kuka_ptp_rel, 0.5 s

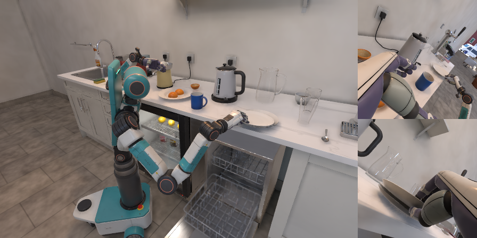R joints 48 29 4 113 50 -54 -6, 683 -235 759, 75 32 -58, 53 22 82, 3, tips 15 41 122, 21 60 122, 4 59 123, -13 59 120, -27 59 108. L joints 108 123 -35 133 151 -57 67, 281 251 953, 20 -92 -33, -98 -22 3, 93, tips 15 10 122, 21 -103 119, 4 -105 123, -13 -106 119, -28 -102 98. Torso joints 166. Camera 285 -1034 1232, 9 88 -47, 99 -12 -5

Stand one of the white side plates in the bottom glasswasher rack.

R: PTP_REL {A1 0.47, A2 0.15, A3 -0.02, A4 -0.05, A5 0.03, A6 -0.34, A7 0.25}
R: GRIP(0.0)
R: SET_thumb({thumb_x 5.3, thumb_y 30.9, thumb_z -16.9})
R: SET_index({index_x -1.0, index_y -18.3, index_z -5.5})
R: SET_middle({middle_x -0.2, middle_y -10.6, middle_z -4.7})
R: SET_ring({ring_x 1.0, ring_y -4.0, ring_z -1.2})
R: SET_little({little_x 0.6, little_y -3.0, little_z 0.3})
L: PTP_REL {A1 0.05, A2 0.02, A3 -0.02, A4 0.00, A5 0.03, A6 -0.02, A7 -0.02}
